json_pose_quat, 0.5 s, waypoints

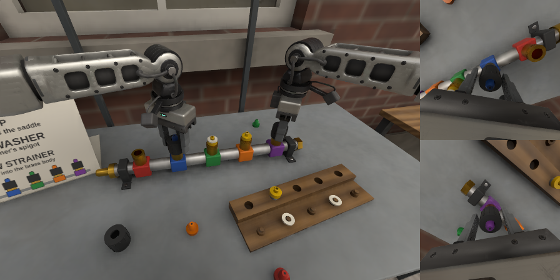R 532 -244 920, 0 -1 -100, -88 47 0, 52. L 496 56 920, 0 0 -100, 55 84 0, 52. Base. Camera 124 -7 1249, 76 -6 -65, -8 -100 0
{"right": {"position": [0.532, -0.244, 0.920], "rotation": [0.002, 0.514, -0.858, 0.003], "gripper": 0.052}, "left": {"position": [0.496, 0.056, 0.920], "rotation": [0.001, 0.285, 0.959, 0.000], "gripper": 0.052}, "base": [0.000, 0.000, 0.000]}

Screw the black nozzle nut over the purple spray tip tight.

{"right": {"position": [0.531, -0.238, 0.921], "rotation": [-0.001, 0.866, -0.500, -0.001]}, "left": {"position": [0.497, 0.056, 0.921], "rotation": [0.000, -0.205, 0.979, 0.001]}}
